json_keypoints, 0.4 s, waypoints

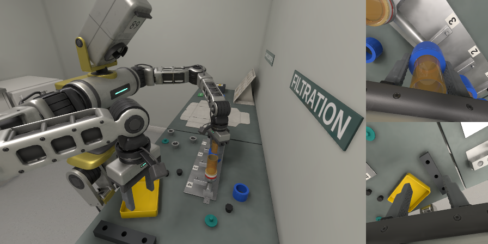R 351 -290 243, 0 0 -100, -25 -97 0, 55. L 484 99 123, 0 0 -100, -58 81 0, 57. Base. Camera 534 -532 594, -27 84 -46, 95 31 1
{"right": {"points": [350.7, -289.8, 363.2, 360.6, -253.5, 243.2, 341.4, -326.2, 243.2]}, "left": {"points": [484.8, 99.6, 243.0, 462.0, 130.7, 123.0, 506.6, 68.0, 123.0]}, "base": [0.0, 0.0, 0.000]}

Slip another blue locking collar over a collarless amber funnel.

{"right": {"points": [350.4, -289.7, 363.3, 360.3, -253.4, 243.3, 341.2, -326.1, 243.3]}, "left": {"points": [482.6, 99.5, 242.0, 494.6, 133.1, 122.0, 470.1, 66.3, 122.0]}, "base": [-0.1, 0.0, 0.000]}
